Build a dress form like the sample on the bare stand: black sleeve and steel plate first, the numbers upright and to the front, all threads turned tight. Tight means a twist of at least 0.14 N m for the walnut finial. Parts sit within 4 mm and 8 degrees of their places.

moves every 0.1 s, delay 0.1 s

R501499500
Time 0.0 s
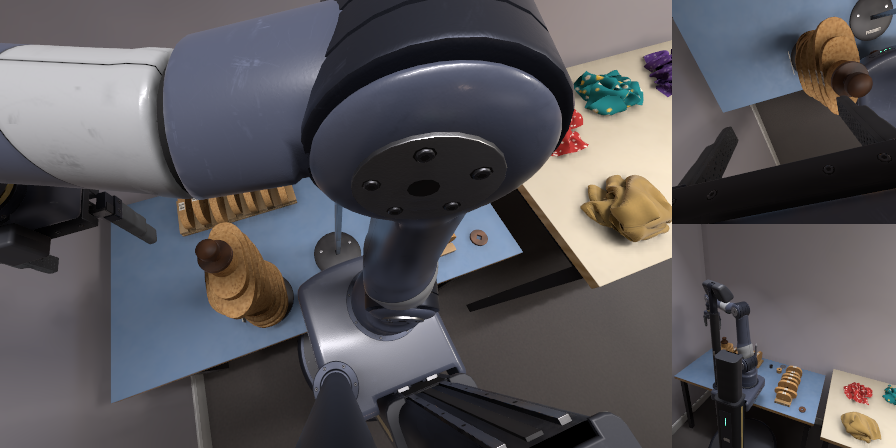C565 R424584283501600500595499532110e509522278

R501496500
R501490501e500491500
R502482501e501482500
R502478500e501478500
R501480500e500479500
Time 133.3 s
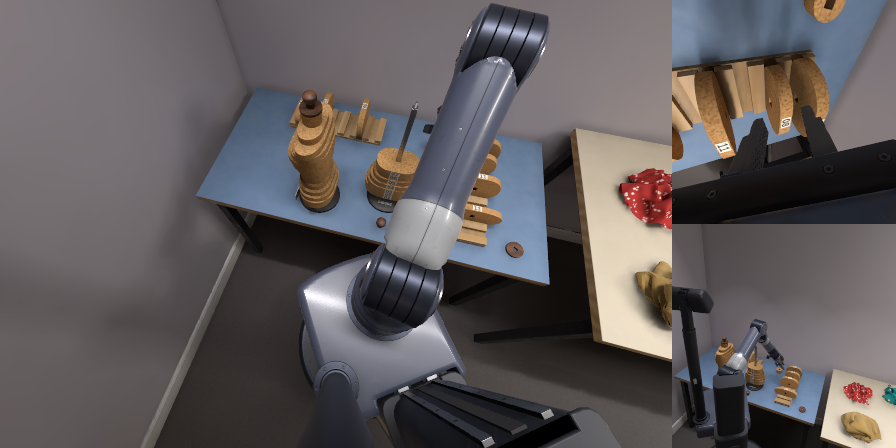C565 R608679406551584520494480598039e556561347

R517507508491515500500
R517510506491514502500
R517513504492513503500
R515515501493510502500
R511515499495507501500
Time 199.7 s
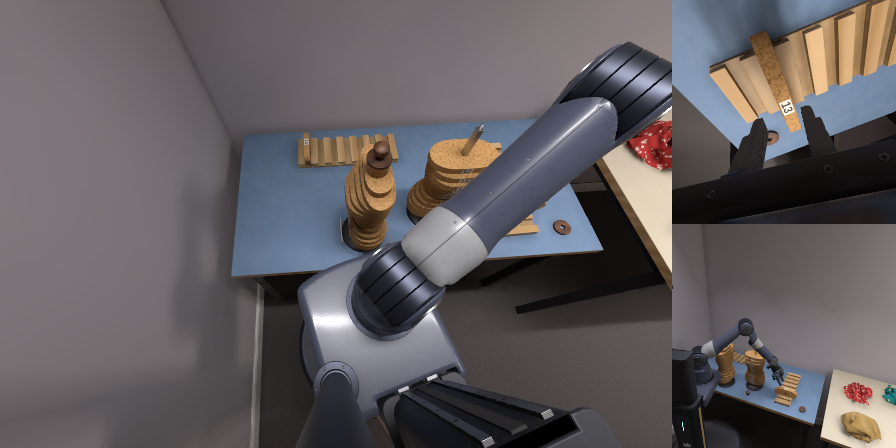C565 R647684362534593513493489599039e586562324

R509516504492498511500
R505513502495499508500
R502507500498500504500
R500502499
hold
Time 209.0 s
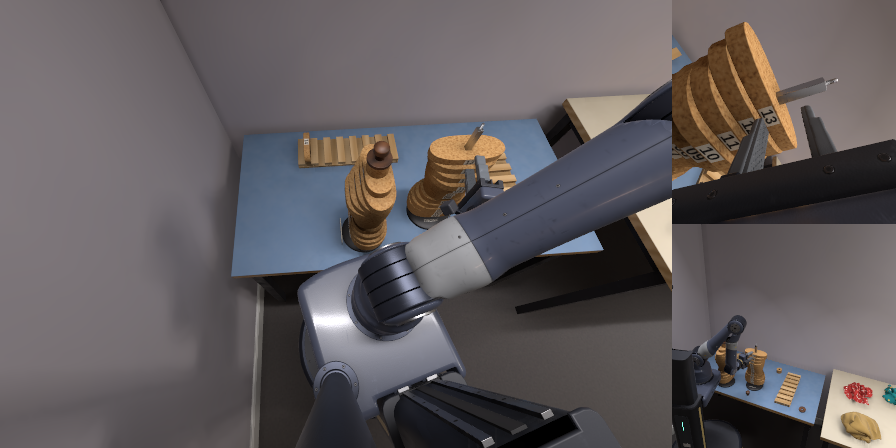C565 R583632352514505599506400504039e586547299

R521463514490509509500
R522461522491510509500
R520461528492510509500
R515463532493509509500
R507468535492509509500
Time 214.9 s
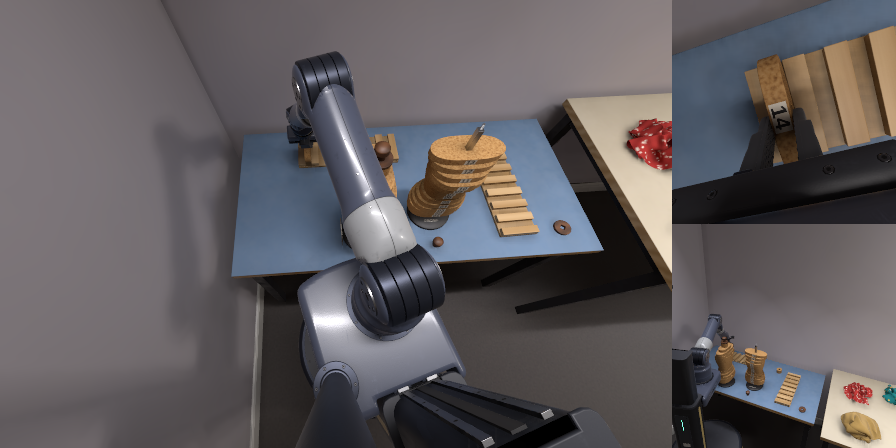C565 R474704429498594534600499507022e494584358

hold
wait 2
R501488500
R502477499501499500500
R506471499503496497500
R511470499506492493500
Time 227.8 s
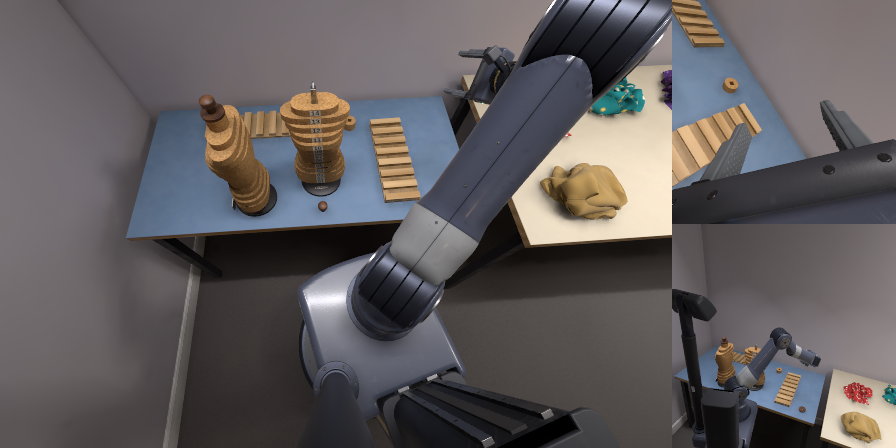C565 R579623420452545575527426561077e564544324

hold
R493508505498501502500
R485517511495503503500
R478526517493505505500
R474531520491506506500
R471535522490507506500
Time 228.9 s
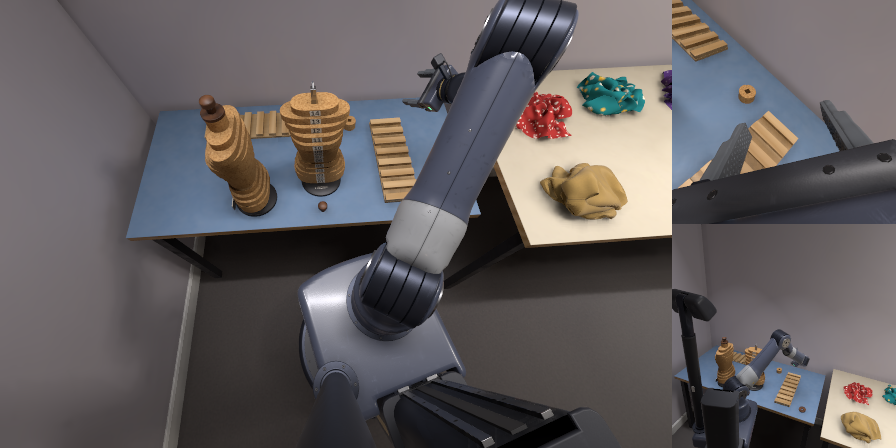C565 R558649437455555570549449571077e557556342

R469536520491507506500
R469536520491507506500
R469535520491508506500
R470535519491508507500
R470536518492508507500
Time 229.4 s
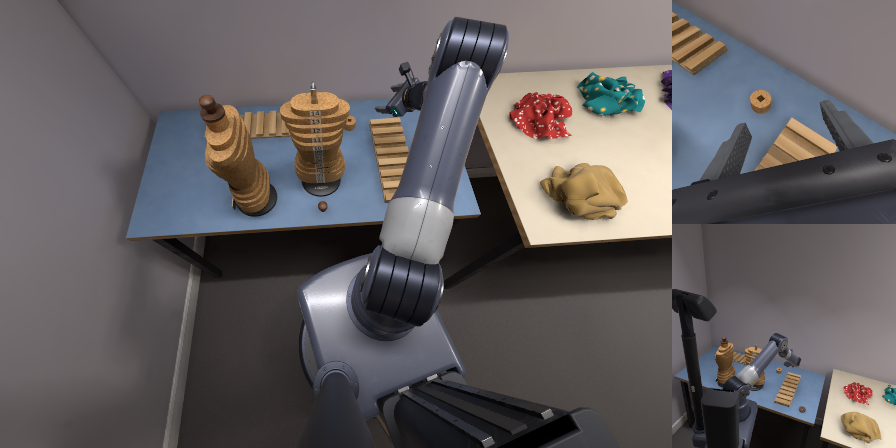C565 R541669449458562566564468570077e549570355

R469537518492508506500
R469536518492507506500
R470537517492508507500
R474537516493508507500
R476535514494508506500
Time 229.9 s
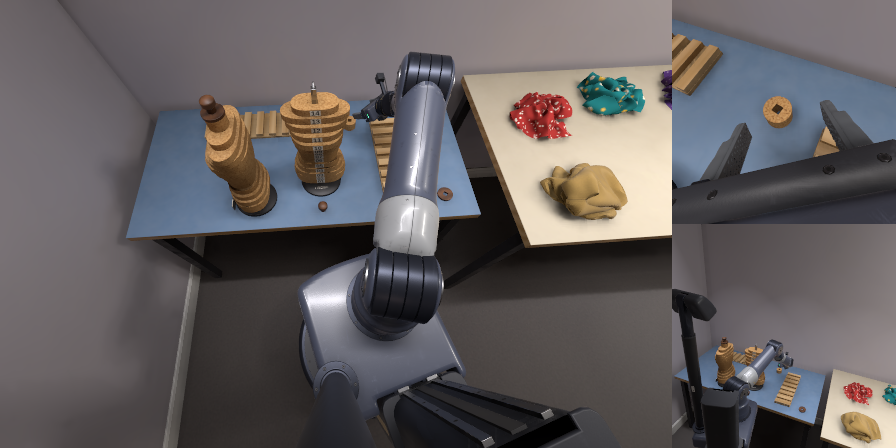C565 R525690459459567562576488564077e539589364

R483528511495507505500
R489522508497505504500
R496511504499502502500
hold
hold
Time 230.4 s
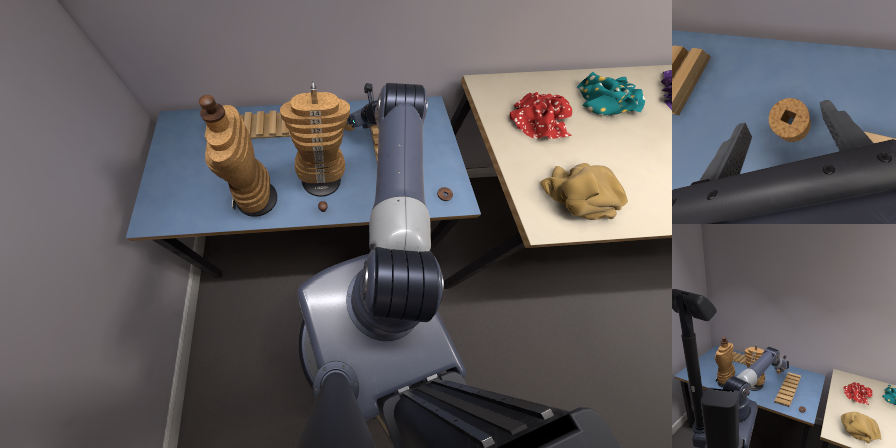C565 R517704465459568561583500556077e534606368

hold
R498507502
R496516506
R495521508
R496519508
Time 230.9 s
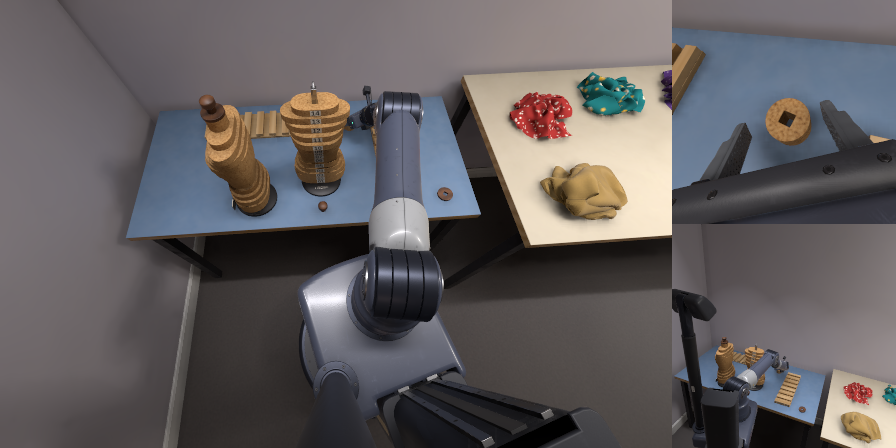C565 R515710467459569560583500556077e533614368

R496516506
R497512505
R498506502
R500501500
hold
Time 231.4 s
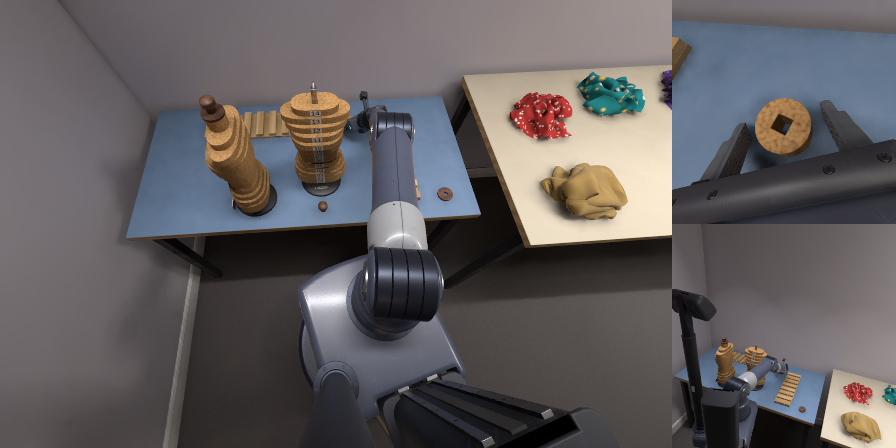C565 R514716470459568560583500556077e532623367

R500499499500501500460
R500499499500501500460
R500499499500500500460
R501499499500500500460
R500499499500500500460
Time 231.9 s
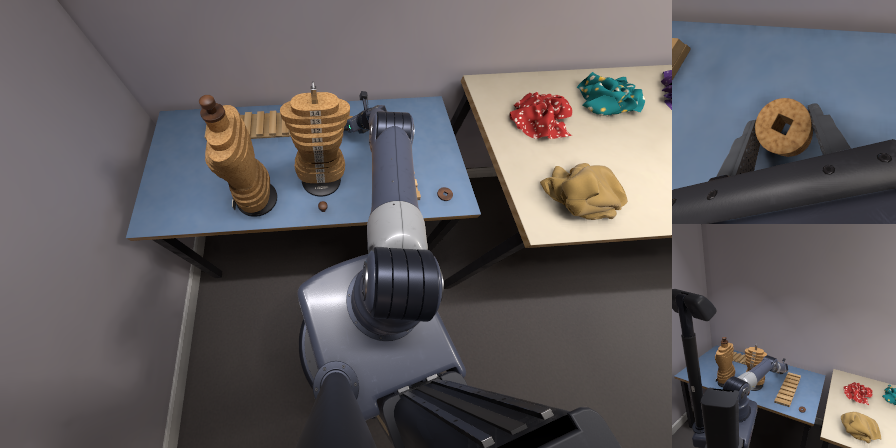C565 R514716470460569561583500556051e532623367

R500499500500500500490
R500499500500500500490
R500499499500500500490
hold
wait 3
R501489498502500500500
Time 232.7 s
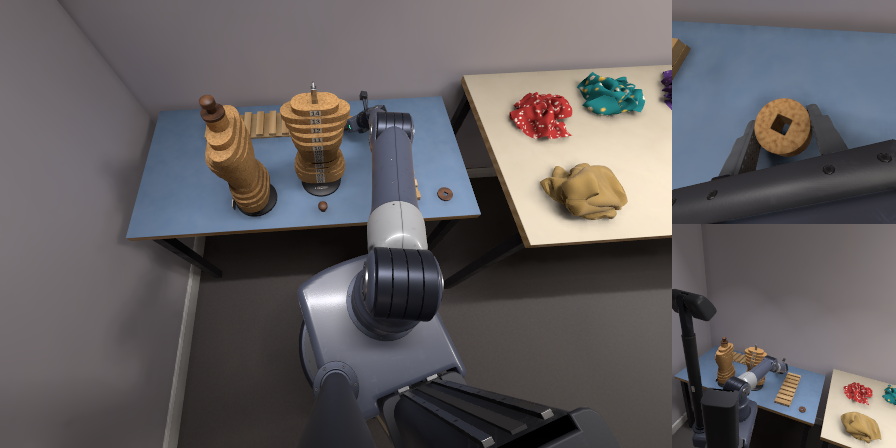C565 R514716470460569561583500555051e532623367

R501479498503500500500
R502471496505501501500
R503470492507501501500
R505466490508502500500
R506464487508502499500
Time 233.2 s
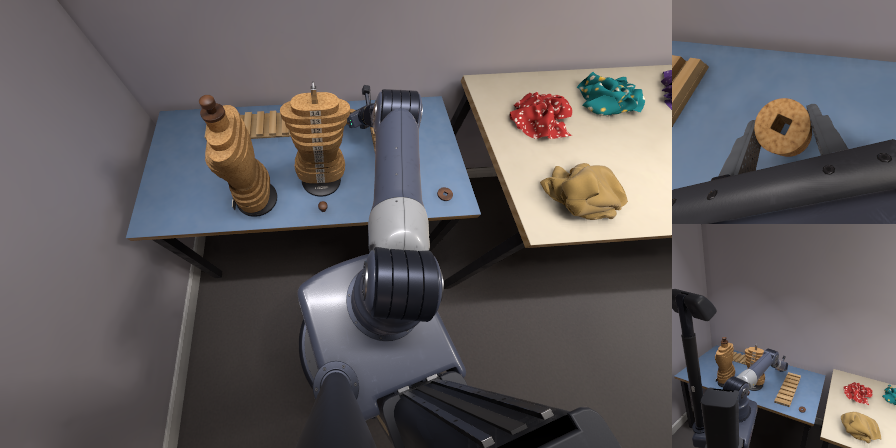C565 R515703467460562567584495554051e533609368

R506462485508503498500
R506459483508504498500
R505456481508505497500
R505454481507506495500
R504451481506507494500
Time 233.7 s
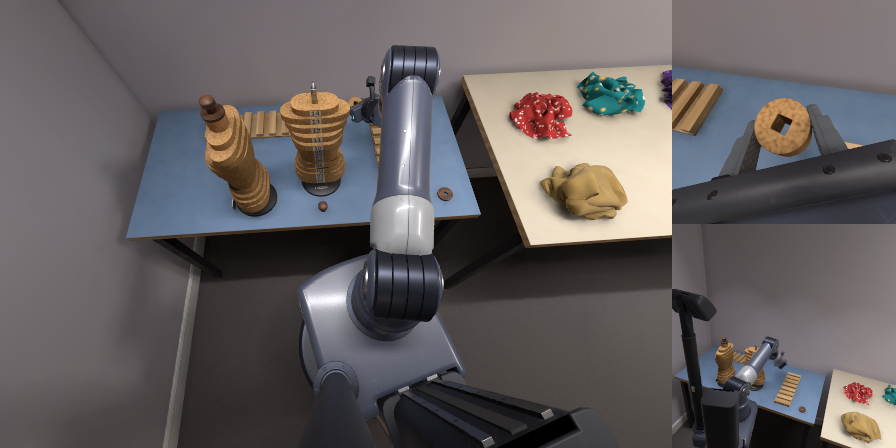C565 R518681459469553578587484546051e532584364

R504448480504508493500
R503448482502508492500
R501446484500507492500
R498447485497505493500
R494448485495504493500
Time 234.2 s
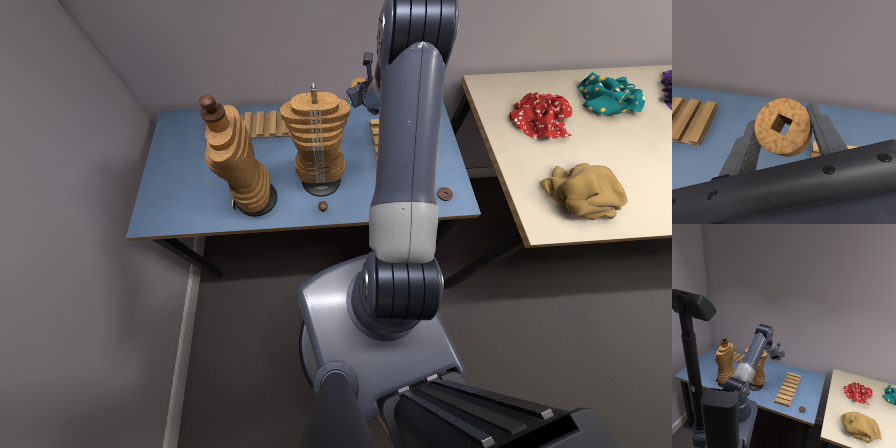C565 R520654449487553583590470533051e527557350

R489450483493503494500
R483451479492502494500
R479456476492501495500
R475458473491500496500
R473463471491499498500
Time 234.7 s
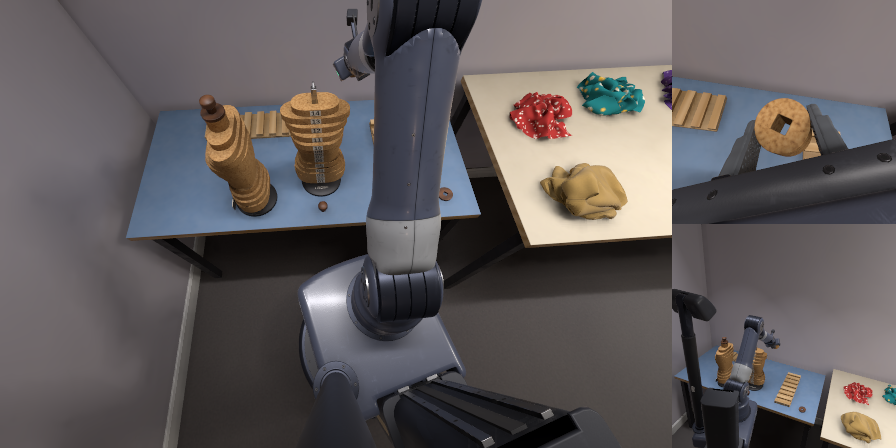C565 R511628438496565576588465534051e521538330

R472463468491497500500
R472466466492494503500
R472468463493491506500
R473472462494489509500
R475478463495488511500
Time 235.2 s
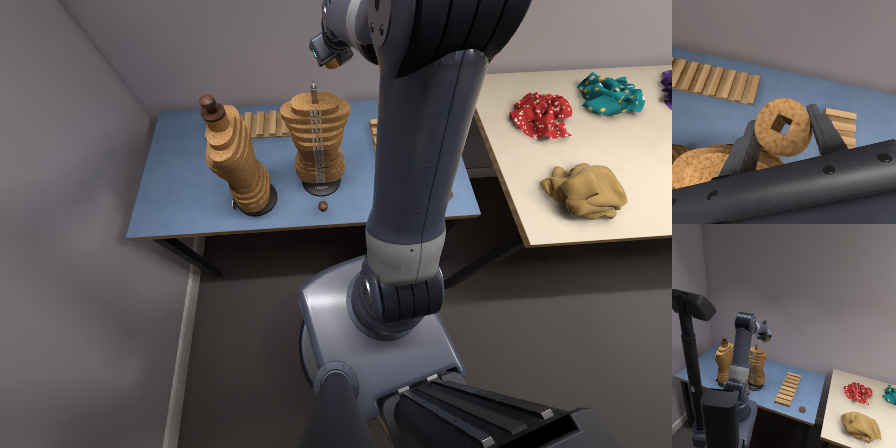C565 R496610420486575565585475547051e519527311

R479487468497487512500
R483493472498487512500
R487501478499489512500
R490506484499490510500
R494509491500492508500
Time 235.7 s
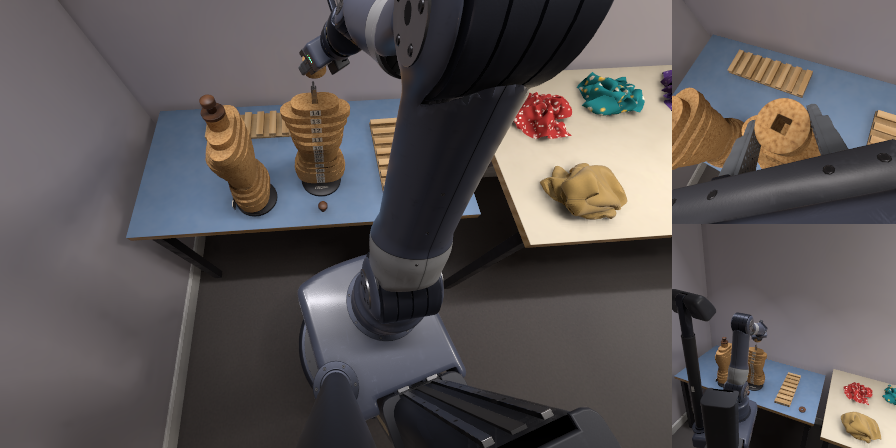C565 R486606404457572555575495565051e522523299

R497508496500495506500
R499505499
hold
hold
hold
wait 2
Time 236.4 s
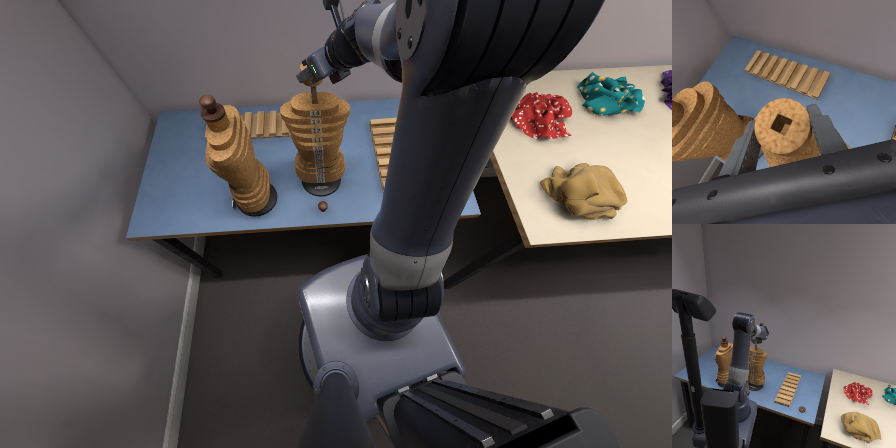C565 R485609403449569552571500570051e523523301

R501499500
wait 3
R501508499
R501515499
R501516500
R501512500
R501510499
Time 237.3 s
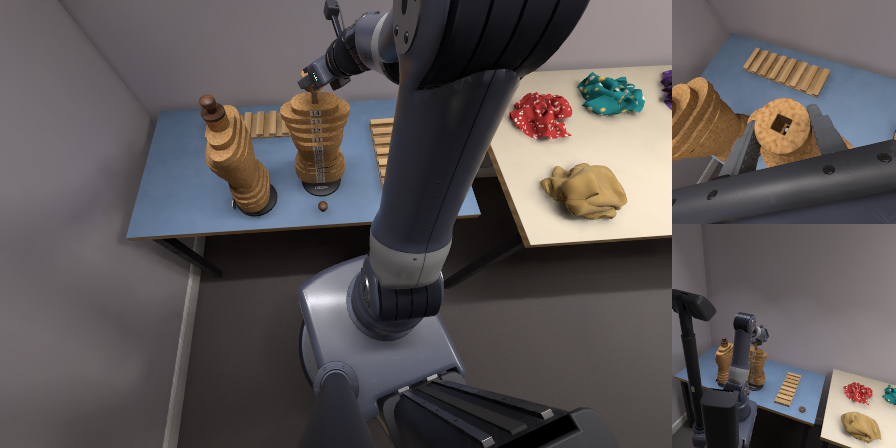C565 R485614403449569552571500570051e523524304

R501509499
R501506499
hold
hold
hold
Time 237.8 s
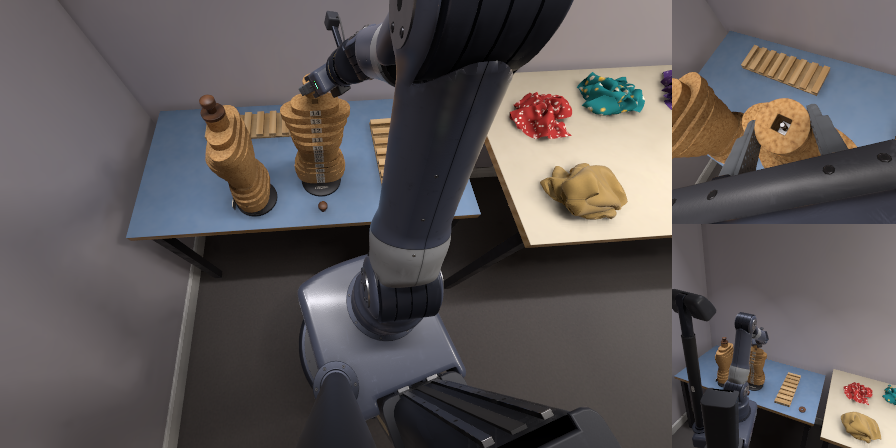C565 R485618403449569552571500570051e522525306

R500507500
R500515500
R501518500
R501515499500500500521
R501508499
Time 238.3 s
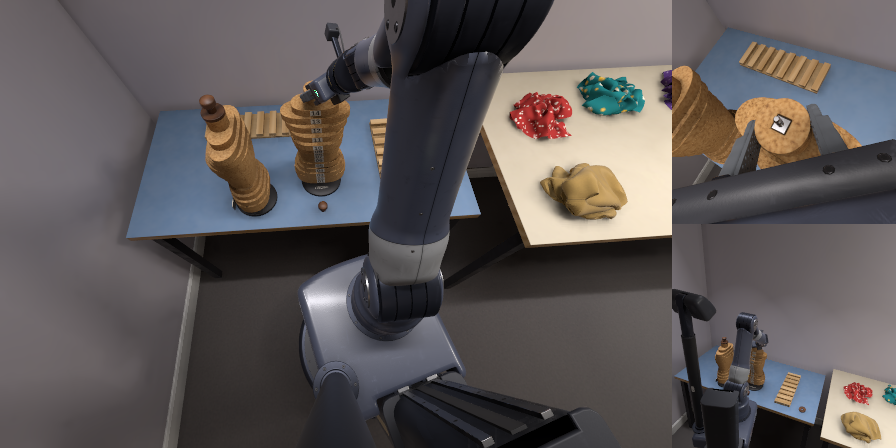C565 R485624403449569552571500570052e522526310

hold
hold
hold
hold
R506491493
R512484487500500501510
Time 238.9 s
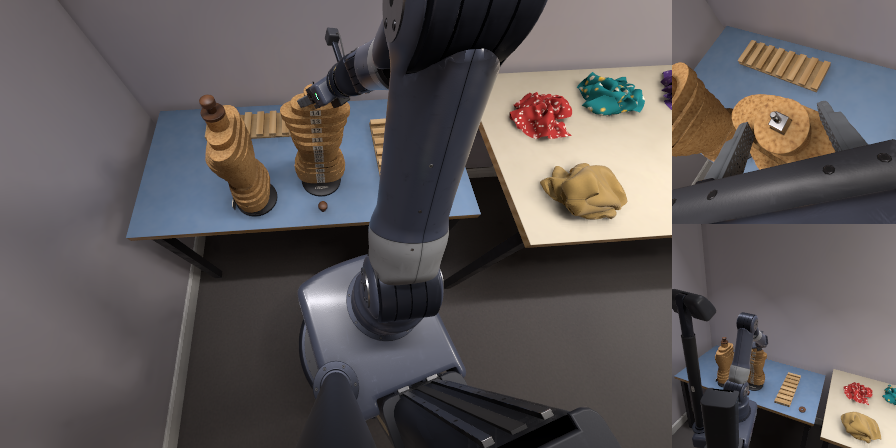C565 R485625402449569552571500570072e522527311

R518481484
R522485484500499500500
R531496485500498500500
R541509487
R547519490499499500500
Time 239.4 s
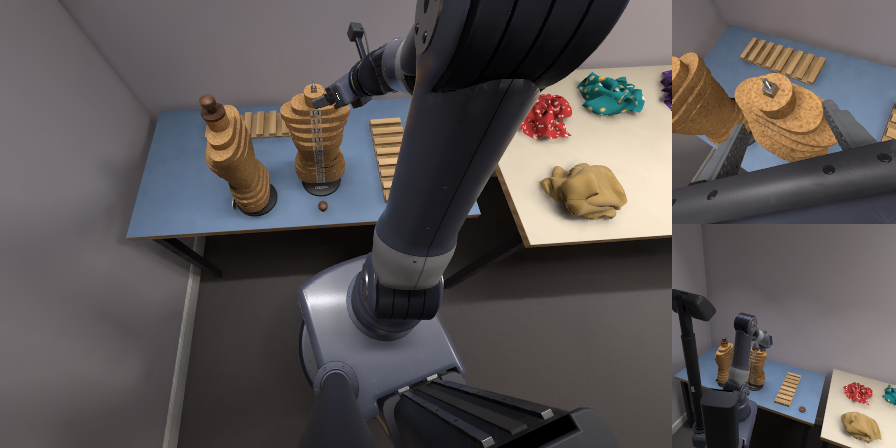C565 R498619394448568551570501571082e526523301

R547525492498499500500
R547529494498499500500
R546531495
R545532495499499499500
R545532495
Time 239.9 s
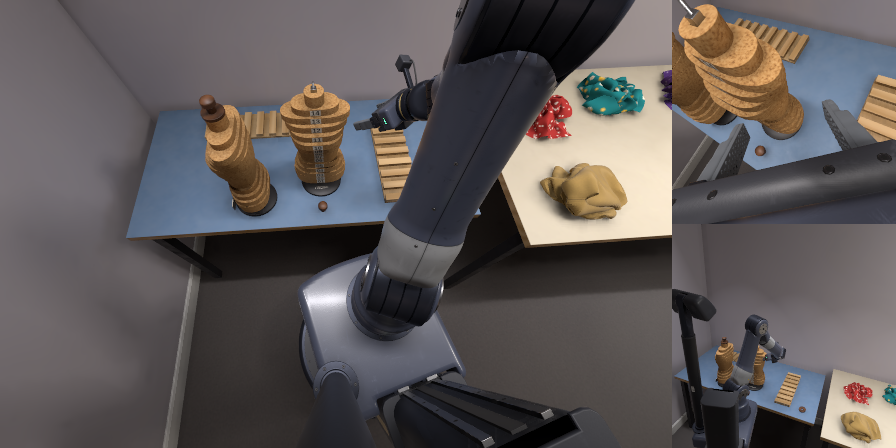C565 R524634390446569549569502572082e536527310

R544532495
R545533494
R544534494499499500500
R543533494
R544534494500500499500
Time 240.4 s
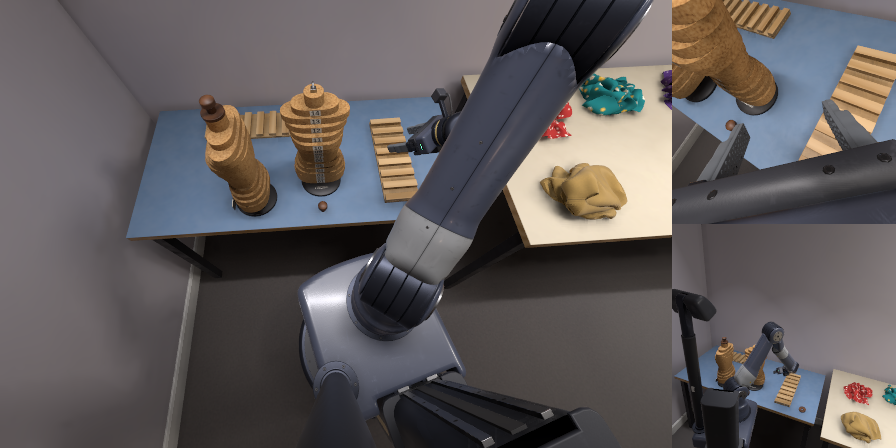C565 R550654387445569547567503574082e557540324

R544534494
R543534494500500499500
R542533494
R543534494
R541534494501499500500
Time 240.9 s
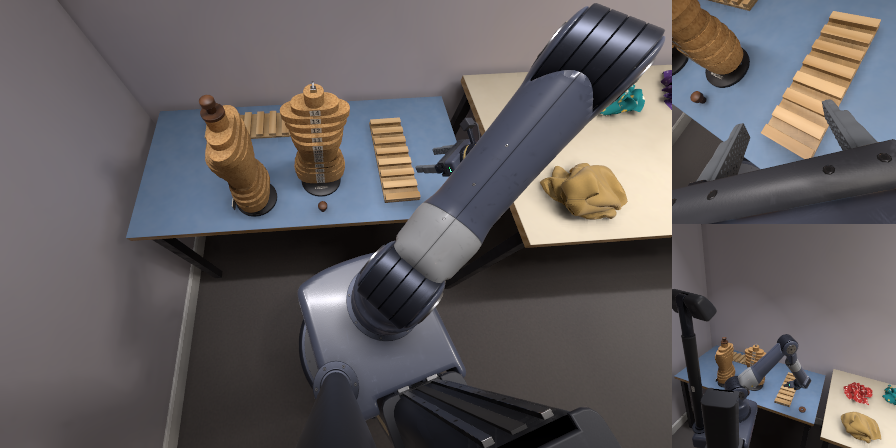C565 R571671384446569547567503574082e573553328

R540535493
R541536493
R541536494501500499500
R538537495
R534538496501500499500
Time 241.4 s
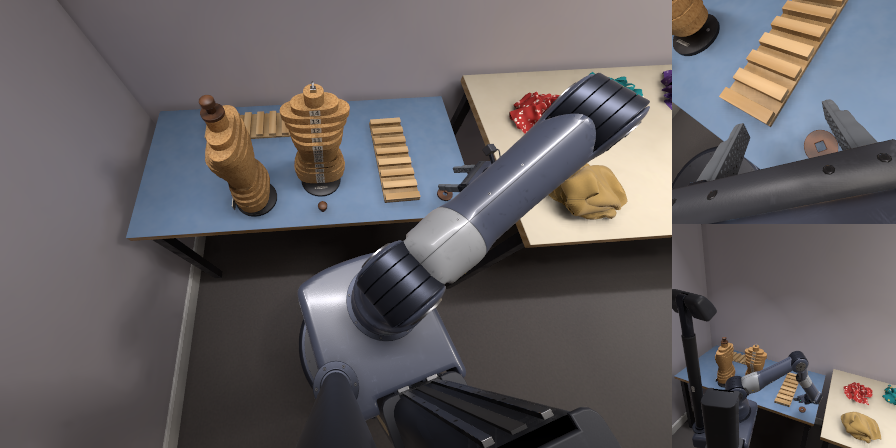C565 R593690380445569547566502575082e591574328

R529538498
R518533501
R507526504501500500500
R501514503
hold
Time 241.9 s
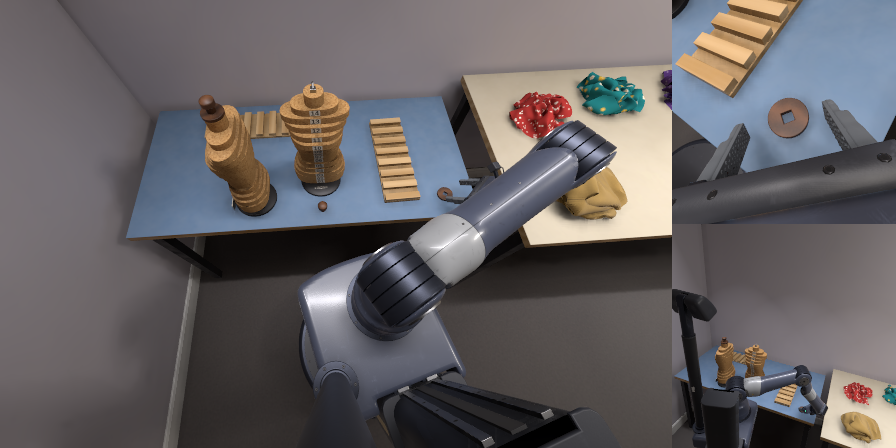C565 R604708380444568548566501575082e599595328

R500499500500500499500
hold
R499500500
R495505503
R492511506
R490515507
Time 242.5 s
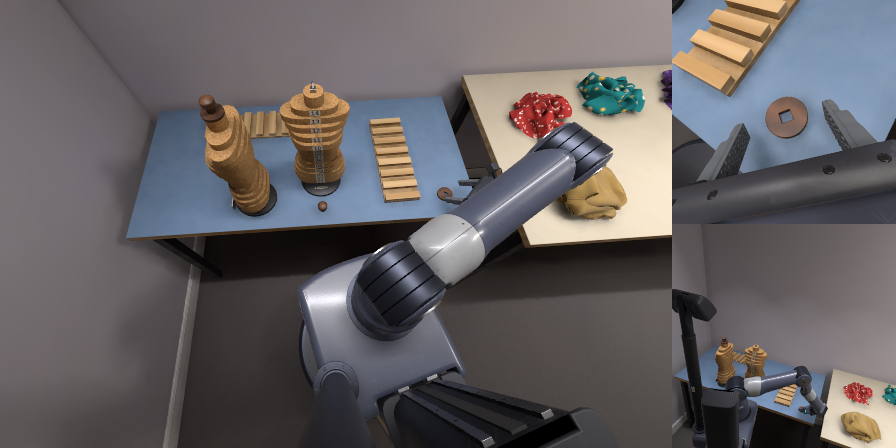C565 R603709381445568548566500575082e599597329

R490515506
R492512505
R494509504
R497505503
hold
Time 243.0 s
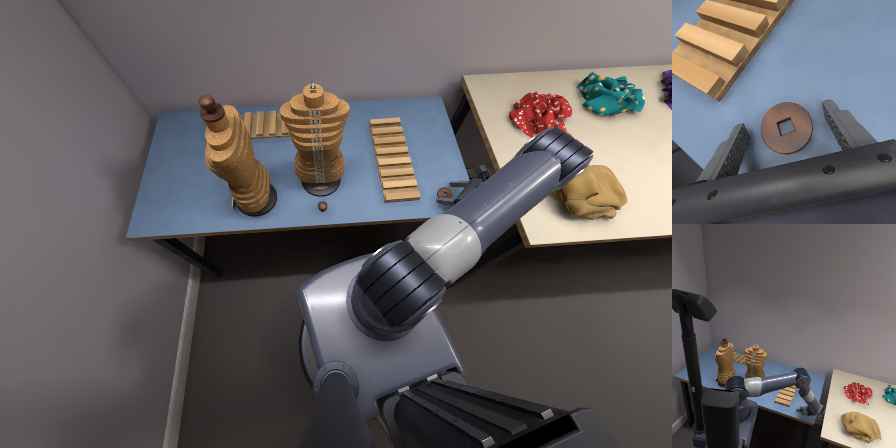C565 R599716384445568548566500576082e598602332

hold
R499499499500500500460
R499499499500500500460
R500499499500500500460
R500499500500500500460
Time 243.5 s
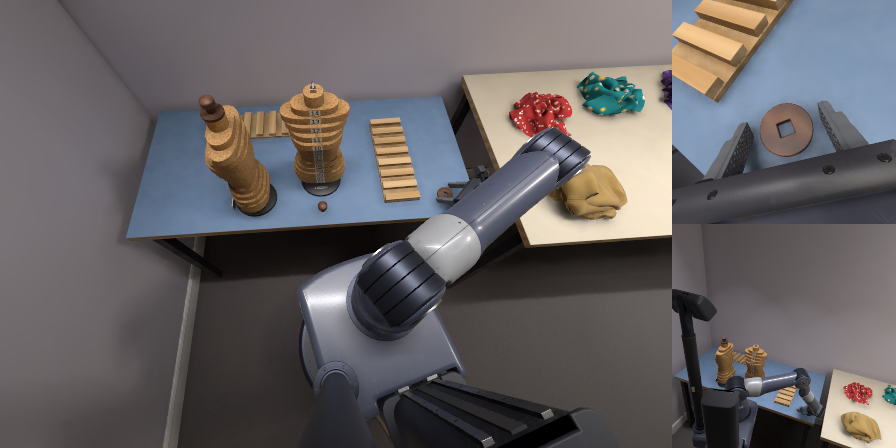C565 R599717384445568548566500576068e598603332

R499500500500500500460
R499500500500500500460
R499500499500500499490
R499500499500500499490
R499500499500500500490
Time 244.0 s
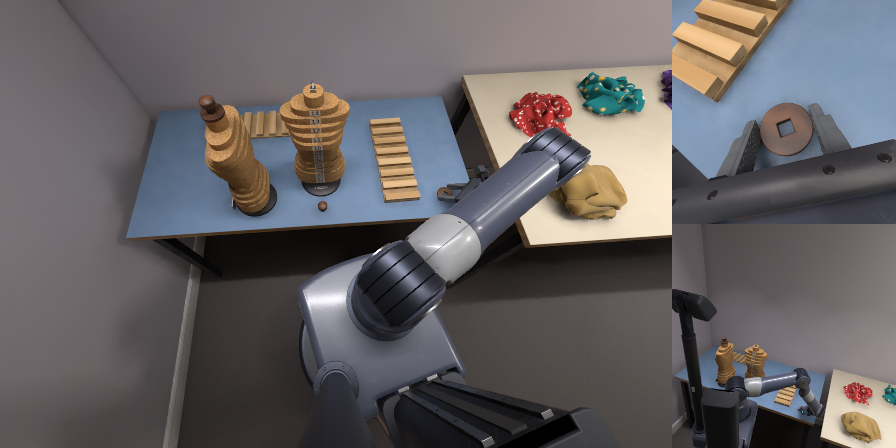C565 R599717385445568548566500575054e598603332

hold
hold
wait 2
R498487500500499500500
R494474501500497500500
R486463503500495499500
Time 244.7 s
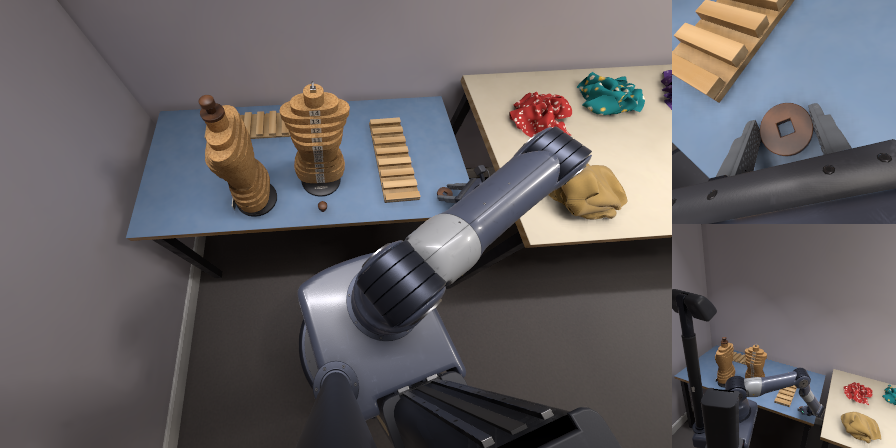C565 R599715384444568548565501576054e598601332

R476458504499493500500
R470457505499493501500
R465457506500493501500
R463458506500493501500
R463459506500493501500
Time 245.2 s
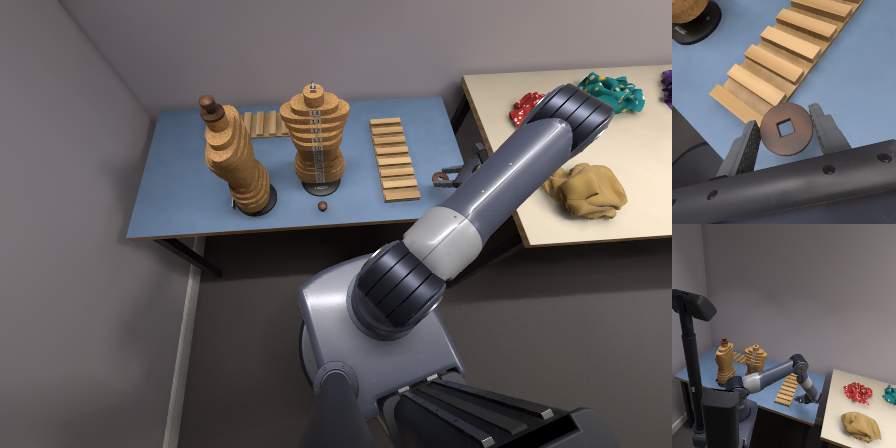C565 R586694387440569541557501582054e589580335

R463460506500494501500
R462461506500494501500
R462461506500494501500
R461461506500494501500
R461461506500494500500
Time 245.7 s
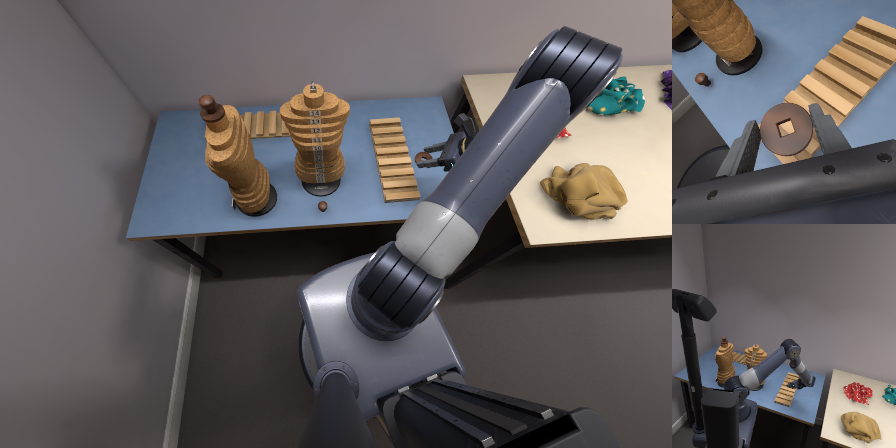C565 R566672391435568533547502588054e574561336

R461462506500494500500
R460461506500494501500
R461462505500495501500
R461461505501495501500
R461461505501494501500
